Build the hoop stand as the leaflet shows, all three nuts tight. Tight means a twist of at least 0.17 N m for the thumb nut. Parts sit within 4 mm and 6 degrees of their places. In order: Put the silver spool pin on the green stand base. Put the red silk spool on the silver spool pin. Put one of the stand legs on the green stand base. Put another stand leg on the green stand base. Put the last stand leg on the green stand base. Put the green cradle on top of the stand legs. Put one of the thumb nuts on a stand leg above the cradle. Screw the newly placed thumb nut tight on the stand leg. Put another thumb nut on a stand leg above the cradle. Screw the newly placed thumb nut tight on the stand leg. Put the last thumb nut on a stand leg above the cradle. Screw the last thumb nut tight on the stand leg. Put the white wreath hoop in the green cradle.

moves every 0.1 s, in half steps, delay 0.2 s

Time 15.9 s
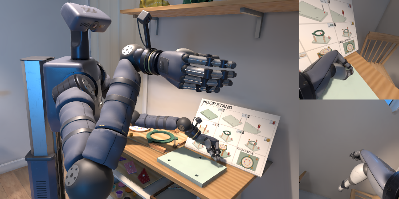C516 R538513370600500496496507400096t515488623i521606624m504606625r487607622l472604602e472573349 L586637489527571435408499461000t514462624i518451625m506456571r490460563l479460557e480612551

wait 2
Lt500496498i500498500
hold
Li500499500
Lt500495499m500500499r500500499l500500499
L493498509t501499499i500496500m500501500r500499500l500501500
L483494522t500507500i498486502m500500502r500500501l500500501
L469492539498500501500t500513500i499483501m500500504r500500502l500500502
L455488558t500513500i497480501r500500502l500500502
L441486572496500500500t500508500r500500502
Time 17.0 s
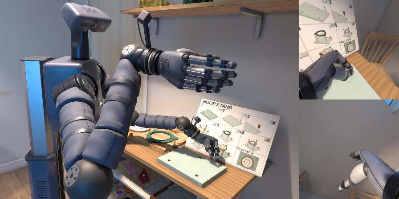C516 R538513370600500496496507400096t515488623i521606624m504606625r487607622l472604602e472573349 L584636491527571435408500461000t514463624i518449626m506457571r490459563l479461557e479613554

L436482579t500502500i499496499e440498584
L435482582496500502500e437488587
L433482582496500502500t501499500i500501499e433480584
L433482584
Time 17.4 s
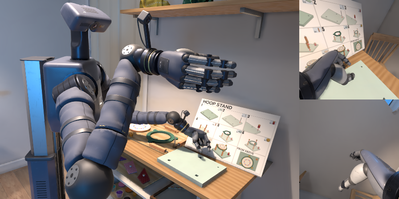C516 R538513370600500496496507400096t515488623i521606624m504606625r487607622l472604602e473573349 L572633506528569434408499460017t514475624i515430626m506456574r490460566l478461559e467614568

L433482582496500500500
L435482582t500499500
L435486582496502502500
L439494576
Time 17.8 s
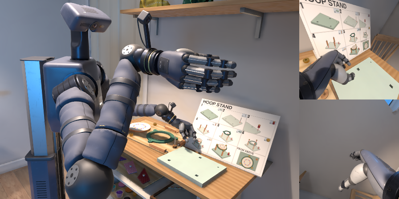C516 R538513370600500496496507400096t515488623i521606624m504606625r487607622l472604602e472573349 L557629525528568432408497460015t515474624i516432625m506456574r490460566l478461559e451609586

L445504566498500501500
L459520547
L475534528498500501500
L490538508
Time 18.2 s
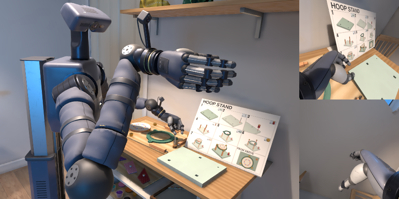C516 R538513370600500496496507400096t515488623i521606624m504606625r487607622l472604602e472573349 L543628542527567431408496460014t515473624i516432625m506456574r490460566l478461559e433595602

L499534498
L500520496
hold
hold
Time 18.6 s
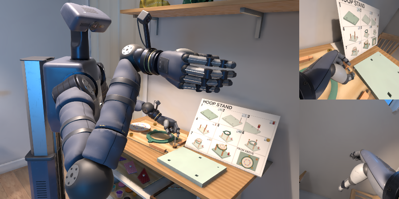C516 R538513370600500496496507400096t515488623i521606624m504606625r487607622l472604602e472573349 L541635544527566430408496460014t515473624i516432625m506456574r490460566l478461559e432596601

L500500500
hold
L502510495499500498500t500497501i499503501
L502520490498500494500
L504526488t500497500i500504500
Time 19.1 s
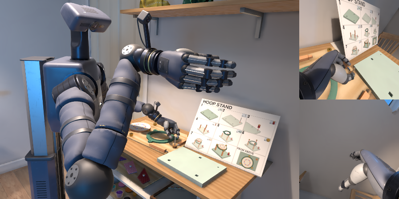C516 R538513370600500496496507400096t515488623i521606624m504606625r487607622l472604602e472573349 L541636544527566430408496460014t515473624i516432625m506456574r490460566l478461559e432596601

L505526485t500495500i501507500
L505520487i501507500
L503514492t500496500i501506500
L501506497t500496500i501507500
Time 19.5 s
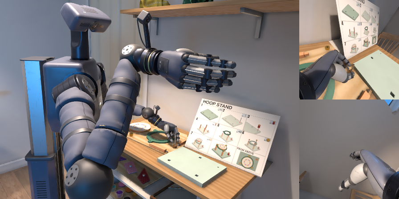C516 R538513370600500496496507400096t515488623i521606624m504606625r487607622l472604602e472573349 L542641541529565429408497460007t515469624i515437626m506456574r490460566l478461559e432601597

Lt500496500i501507499
Lt500496500i501506499
Lt500495500i500504499
Lt500497499i500504499
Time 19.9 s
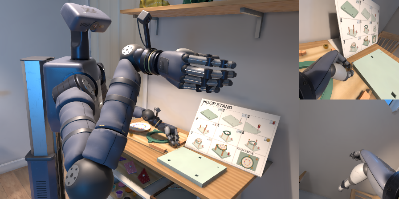C516 R538513370600500496496507400096t515488623i521606624m504606625r487607622l472604602e472573349 L542642540529565429408498460000t515465625i516445627m506456574r490460566l478461559e432602596

Lt500493497i501509497m500500497r500500498l501500498
Lt501492497i502510496r500500497
Lt501491497i502511496m500500497l501500497
Lt501490497m500500497r500500497
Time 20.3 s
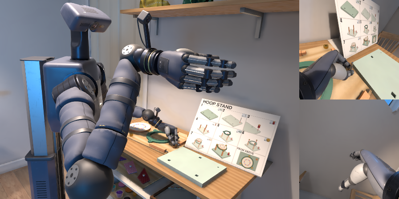C516 R538513370600500496496507400096t515488623i521606624m504606625r487607622l472604602e472573349 L542642540529565429408498460000t515463625i516447626m506456574r490460565l479461559e432602596

L497500503m500500497r500500497l500500498
L493500505m500500497r500500497l500500498
L488500507t501490497m500500497r500500497l500499498
L482500510t502489497i502512496m500500497l500499498
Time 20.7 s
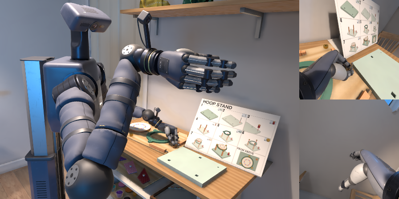C516 R538513370600500496496507400096t515488623i521606624m504606625r487607622l472604602e472573349 L542642540529565429408498460000t515463624i517448626m506456569r490460561l479461555e432602597

L478500514t502488496i502513495m500500497r500499497l500499498
L474500515i502514495m500500497l500499498
L474500515
L473500513m500499498r499499499l500499499
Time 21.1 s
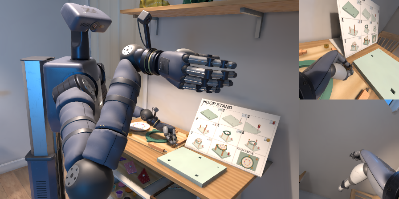C516 R538513370600500496496507400096t515488623i521606624m504606625r487607622l472604602e472573349 L539642542529565429408498460000t515462624i517447626m506456566r490459558l479460553e429600598

L475500513
L477500512
L482500510r500499499
L488500507
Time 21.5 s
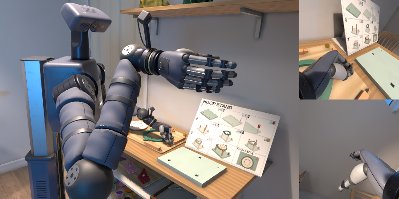C516 R538513370600500496496507400096t515488623i521606624m504606625r487607622l472604602e472573349 L533642545529565429408498460000t515462624i517448626m506455563r490458557l478458551e423596601

hold
L499500503
hold
hold
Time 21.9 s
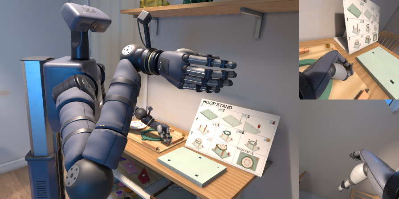C516 R538513370600500496496507400096t515488623i521606624m504606625r487607622l472604602e472573349 L531642546529565429408498460000t515463624i517448626m506455563r490458556l478458551e422595601

hold
L501500497506500504500
L503498497512500508500
L503490497509500507500i501511496r500499500
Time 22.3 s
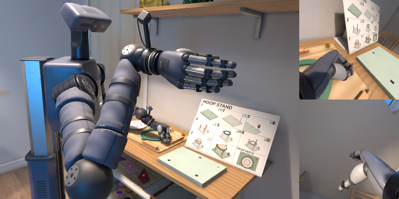C516 R538513370600500496496507400096t515488623i521606624m504606625r487607622l472604602e473573349 L531643546528565430408497460000t515463624i517449626m506455563r490458556l478458551e423595601

L501484497506500504500
L500476500e506484510
L500472500
L500476500
